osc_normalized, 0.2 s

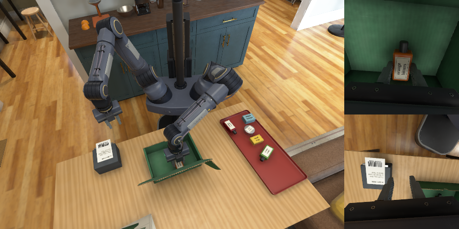R 414 -321 212, -2 0 -100, -49 87 1, 35. L 541 -28 34, 13 5 -99, -34 94 0, 39. Base. Camera 915 -4 901, -62 -5 -78, 0 100 -6

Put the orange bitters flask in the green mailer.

[0.000, 0.000, 0.000, 0.000, 0.000, 0.000, 0.36, 0.002, 0.000, -0.020, -0.004, -0.004, 0.000, 0.01, 0.000, 0.000, 0.000]
